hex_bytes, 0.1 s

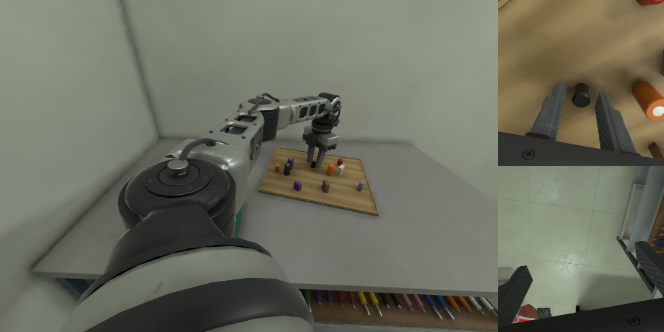R 358 34 -178, 0 100 0, -31 0 95, 110. L 238 377 600, -1 100 0, 46 1 -89, 33. Base. Head 72 33. Camera 408, 0 55 84, 100 0 0

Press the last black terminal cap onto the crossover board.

8008008008008008000007FD801813800800800B41800800800800800
